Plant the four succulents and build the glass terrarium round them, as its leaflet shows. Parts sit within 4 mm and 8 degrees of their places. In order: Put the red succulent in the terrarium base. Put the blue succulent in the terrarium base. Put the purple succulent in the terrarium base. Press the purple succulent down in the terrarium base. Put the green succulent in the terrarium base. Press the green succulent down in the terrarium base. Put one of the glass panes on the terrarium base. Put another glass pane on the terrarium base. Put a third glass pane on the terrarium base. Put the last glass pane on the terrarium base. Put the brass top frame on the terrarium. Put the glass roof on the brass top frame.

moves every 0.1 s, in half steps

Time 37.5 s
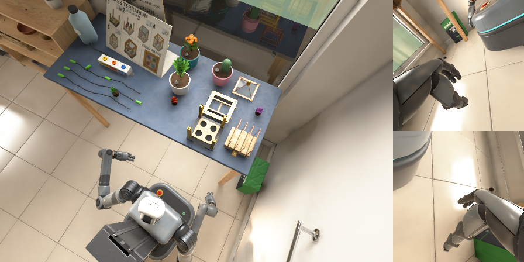C570 R540945262534593486469525592096t517487622i529606623m506607625r482607621e490900172 L369931342517599502402517496050t516486624i527420624m506420625r487460566e351882259

B504500495
B513500484
L500502500 B525499468
L502502500 B536498453
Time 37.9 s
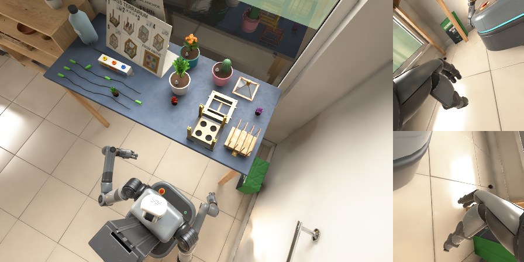C570 R545945262533593484473525593096t517487622i529606623m506607625r482607621e491900174 L377932349517599501401517500050t516486624i527420624m506420625r487460566e356882267

R502502498 B545498442
L502500502500502500500 B552497435
B556496429
B558496426
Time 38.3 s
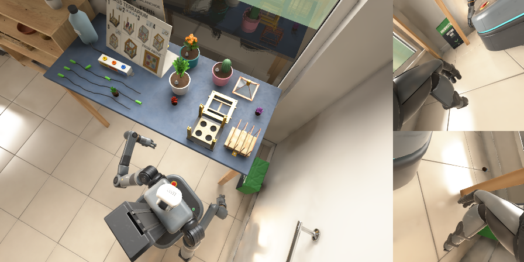C570 R564945257529593478492525596096t517487622i529606623m506607625r482607621e494900181 L416932376517598498403517520050t516486624i527420624m506420625r487460566e379883299

B558496429
B555496434
B549497440
B540498451
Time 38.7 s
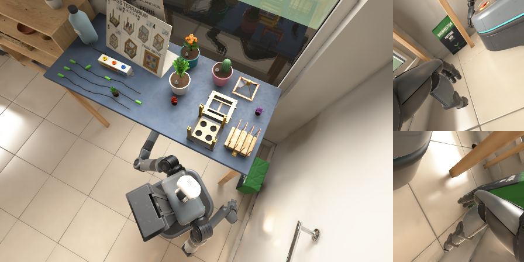C570 R583945248524593473512525596096t517487622i529606623m506607625r482607621e499900189 L462932395516599494410517539050t516486624i527420624m506420625r487460566e411882327

B531498463
B520499476
R500500502 L498500500 B508499491
L496500498500498500500
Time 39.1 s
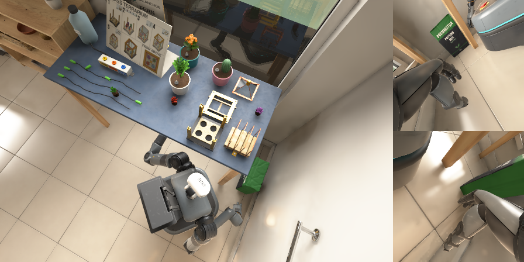C570 R590945244522593471519525595096t517487622i529606623m506607625r482607621e501900191 L481932399515599493413517546050t516486624i527420624m506420625r487460566e425882336

hold
L500500500
hold
hold
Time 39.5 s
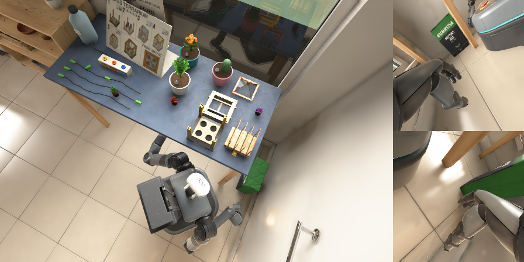C570 R589945244522593471519525595096t517487622i529606623m506607625r482607621e501900191 L480932399515599493412517545050t516486624i527420624m506420625r487460566e424882336

L524506498500502502500t500505500i500495500m500495500 B500500500
L548514499498502504500
L568520498498504506500m500496500
L578524497499504508500
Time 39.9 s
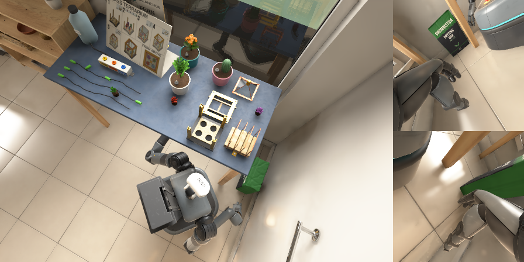C570 R589945244522593471519525595096t517487622i529606623m506607625r482607621e501900191 L491935399512599492413514547059t516491624i527415624m506415625r487460566e427884339

L584526499499504508500
L584526499499504508500
L584524499499504508500
L584524497499504508500
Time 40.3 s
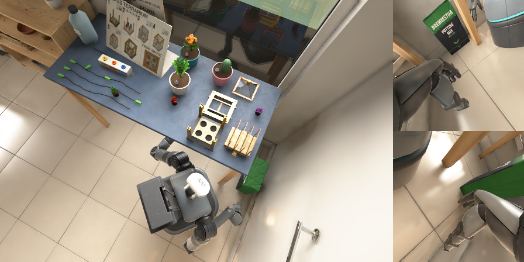C570 R589945244522593471519525595096t517487622i529606623m506607625r482607621e501900191 L509941398505599489413510549060t516491624i527415624m506415625r487460566e435889348

L584524497499504508500
L584524497501504508500
L584524499501506508500
L584524499498506506500
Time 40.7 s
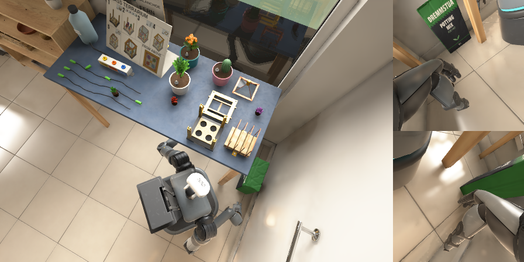C570 R589945244522593471519525595096t517487622i529606623m506607625r482607621e501900191 L527947398498599488415505553060t516491624i527415624m506415625r487460566e446892357

L584524499498504506500
L584526497501504508500
L584528501500504506500
L582528503500504504500
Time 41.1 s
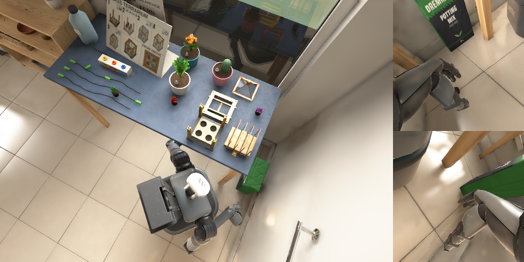C570 R589945244522593471519525595096t517487622i529606623m506607625r482607621e501900191 L546953397493599487417502555060t516491624i527415624m506415625r487460566e462895365

L579532507500502504500
L571536513
L557532512
L541522509
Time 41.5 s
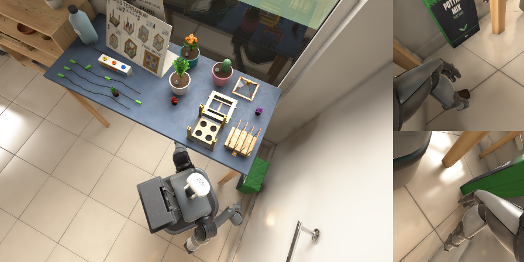C570 R589945244522593471519525595096t517487622i529606623m506607625r482607621e501900191 L558960399491599486417500556060t516491624i527415624m506415625r487460566e478896369

L522512505
hold
hold
hold
L502510506498502502500
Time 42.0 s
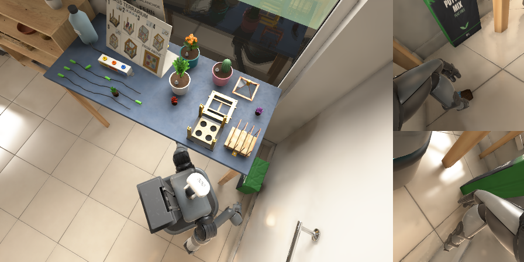C570 R589945244522593471519525595096t517487622i529606623m506607625r482607621e501900191 L561961400492599487417500556060t516491624i527415624m506415625r487460566e481896369

L505522510496502502500
L505534510494502504500
L504540506492504505500
L502542504492504505500
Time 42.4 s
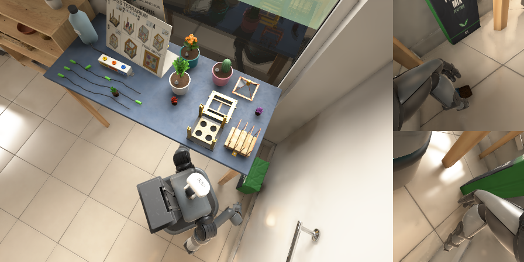C570 R589945244522593471519525595096t517487622i529606623m506607625r482607621e501900191 L562968401488598482418501558060t516491624i527415624m506415625r487460566e489894371

L502538502492502507500
L502530500494502504500
L500520500496502502500
hold
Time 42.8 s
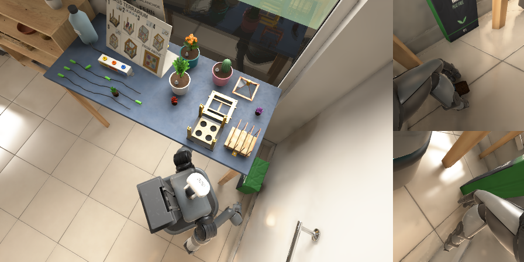C570 R589945244522593471519525595096t517487622i529606623m506607625r482607621e501900191 L562975401485596478419501559060t516491624i527415624m506415625r487460566e499891372

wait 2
L500500502
Lt500497500i500503500m500503500
Lt500495500i499506500m500505500
Lm500505500
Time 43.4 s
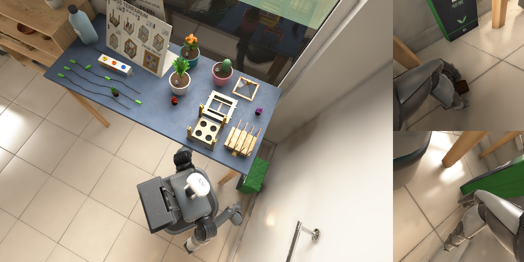C570 R589945244522593471519525595096t517487622i529606623m506607625r482607621e501900191 L562975401485596478419501559055t516489624i527418624m506417625r487460566e499891372

Lt500496500i500505500m500505500
Lt500496500i500505500m500505500
Li500505500m500505500
Lt500496500i500504500m500505500
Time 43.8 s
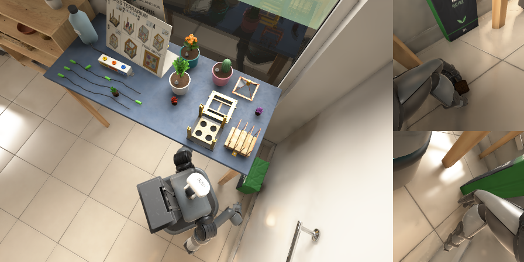C570 R589945244522593471519525595096t517487622i529606623m506607625r482607621e501900191 L562975401485596478419501559044t516484624i526424624m506424625r487460566e499891372

Lt500496500i500504500m500505500
Lt500496500i500504500m500505500
Lt500495500i500504500m500505500
Lt500495500i500504500m500505500
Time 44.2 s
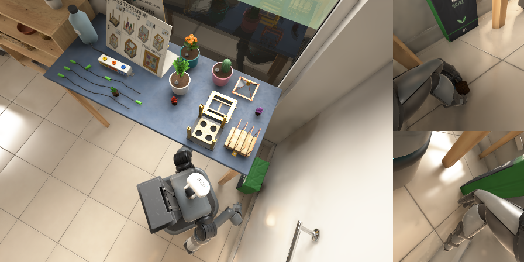C570 R589945244522593471519525595096t517487622i529606623m506607625r482607621e501900191 L562975401485596478419501559035t517480624i526429624m506429625r487460566e499891372

Lt500495500i500504500m500505500
Lt500495500i500504500m500505500
Lt500498499i500499500m500501499
Lt501492498i500502499m500503498r500500499
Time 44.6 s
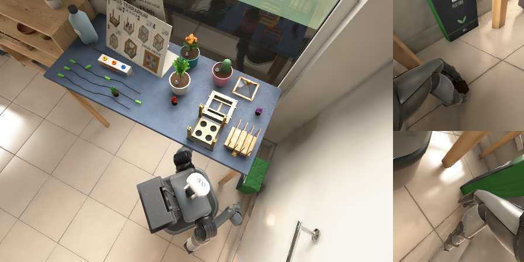C570 R589945244522593471519525595096t517487622i529606623m506607625r482607621e501900191 L562975401485596478419501559029t516478624i526431625m506433625r487460566e499891372

Lt501486497i500505499m500505498r500500497
Lt501483496i499508498m500507497
Lr500500497
Li499509498m500508497r500500497
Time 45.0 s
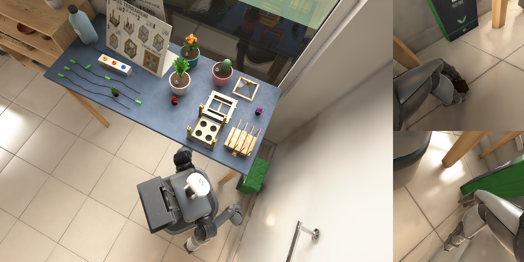C570 R589945244522593471519525595096t517487622i529606623m506607625r482607621e501900191 L562975401485596478419501559027t516475623i526431624m506433624r487460563e499891372

Lm500508498
Lr500500497
Lt502485496r500500497
hold
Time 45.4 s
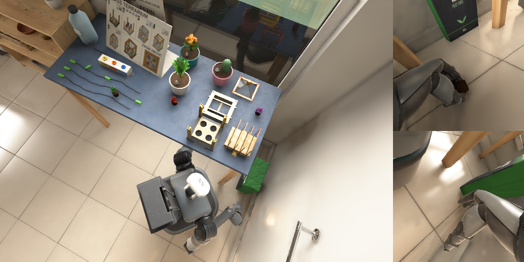C570 R589945244522593471519525595096t517487622i529606623m506607625r482607621e501900191 L562975401485596478419501559027t516475623i525431624m506433624r487460560e499891372

Lr500499497
hold
hold
L493478492506500496500
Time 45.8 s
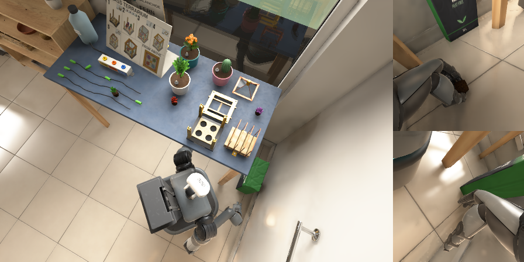C570 R589945244522593471519525595096t517487622i529606623m506607625r482607621e501900191 L562975401485596478419501559027t516475623i525431624m506433624r487459557e499891372

L483454483513500491500r500498499
L461440481515500489500
L445438482513498487500
L427446489509498487500
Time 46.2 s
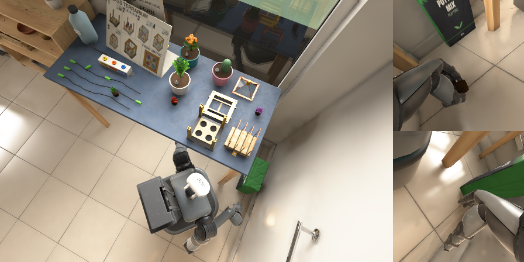C570 R589945244522593471519525595096t517487622i529606623m506607625r482607621e501900191 L555963398493599488419501559027t516475623i525431624m506434624r486457556e476896368

L416456497505498490500
L410462500503498492500
L410464500501498492500
L410466502501498492500e424486465
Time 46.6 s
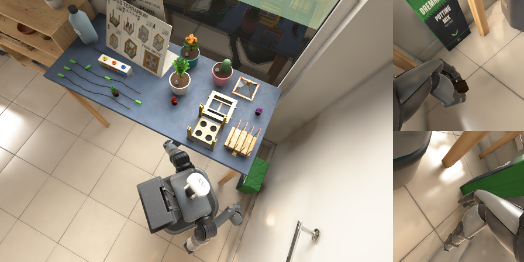C570 R589945244522593471519525595096t517487622i529606623m506607625r482607621e501900191 L537954398500600493418504558027t516475623i525431624m506434624r486457556e455894362

L410466502501498492500e429484463
L410466502501498492500e431480462
L410464502502498494500e437478462
L410464502504498494500
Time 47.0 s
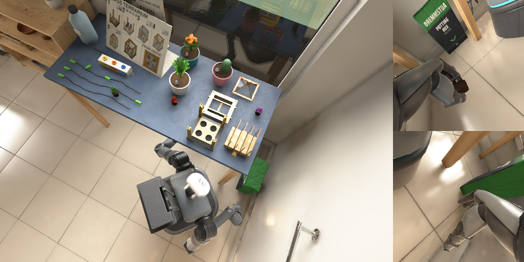C570 R589945244522593471519525595096t517487622i529606623m506607625r482607621e501900191 L518946399506600495418508556026t516475623i525431624m506434624r486457556e440890353

L410466502503498492500
L410466500501498492500
L412466502502500494500
L412466502504500494500
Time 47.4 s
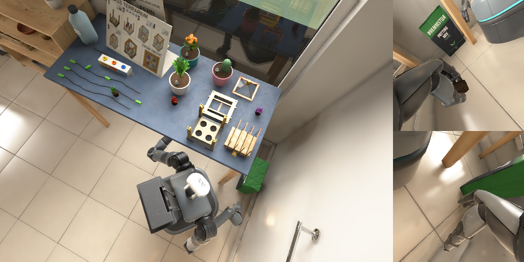C570 R589945244522593471519525595096t517487622i529606623m506607625r482607621e501900191 L498939399511599498418511556026t516475623i525431624m506434624r486457556e429885344

L414466502503498492500
L428470501502498494500
L446478502502500496500
L470488502500500498500
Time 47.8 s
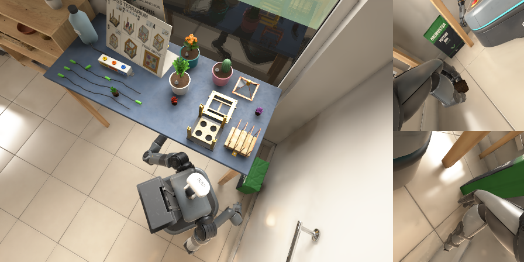C570 R589945244522593471519525595096t517487622i529606623m506607625r482607621e501900191 L483932400516599501418513555026t516475623i525431624m506434624r486457556e423880337

L488498501
L498502500
hold
hold
hold
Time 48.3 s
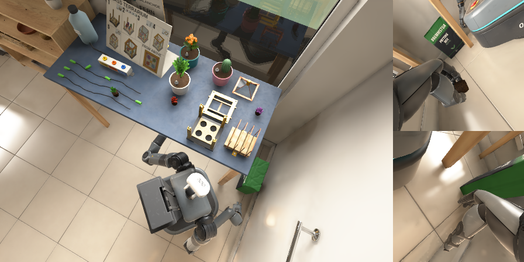C570 R589945244522593471519525595096t517487622i529606623m506607625r482607621e501900191 L482932400516599500418514555026t516475623i525431624m506434624r486457556e422880337

B495500507
B485500519
L498498498 B473499535
R500498502 B462498549
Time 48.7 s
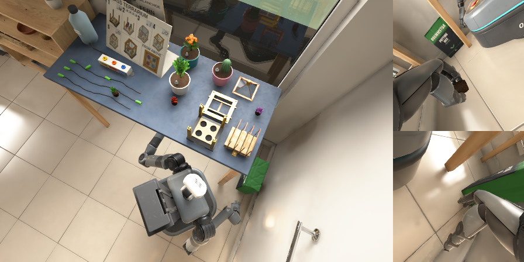C570 R585945247523593472514525596096t517487622i529606623m506607625r482607621e500900190 L469932397516599501415513551026t516475623i525431624m506434624r486457556e413880331

L496500500 B454497559
B448497565
B443496570
B442496572
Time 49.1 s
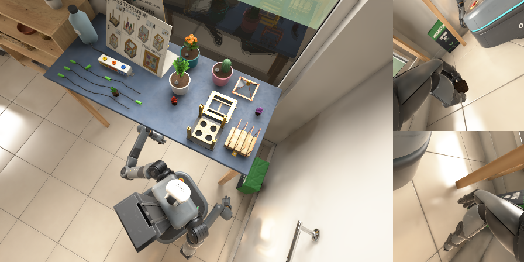C570 R568945256528593477495525597096t517487622i529606623m506607625r482607621e495900183 L425932380516599504407513533027t516475623i525431624m506434624r486457556e383880305

R500500502 B443496571
B446497565
R500500500 B452497559
B461498549
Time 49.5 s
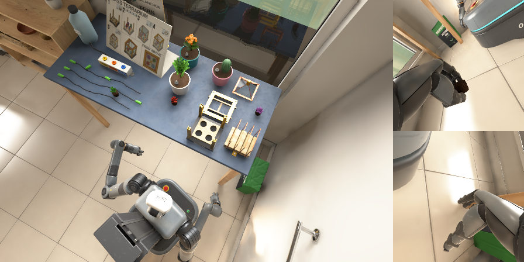C570 R550945261532593483478525594096t517487622i529606623m506607625r482607621e491900176 L387932357515599507402514516027t516475623i525431624m506434624r486457556e357880272

B471499536
R500502498 L502498500 B481499521
R502502498
R502500498 L502500502
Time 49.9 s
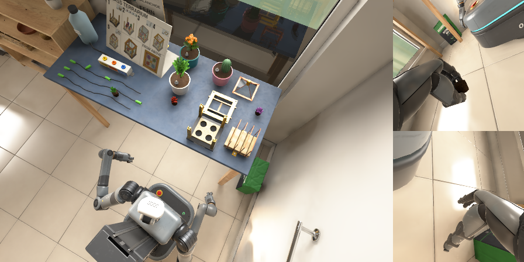C570 R540945262534593486469525592096t517487622i529606623m506607625r482607621e490900172 L368931342514599509401514506027t516475623i525431624m506434624r486457556e349880258

hold
hold
hold
B500500500
R500496500 L500496500
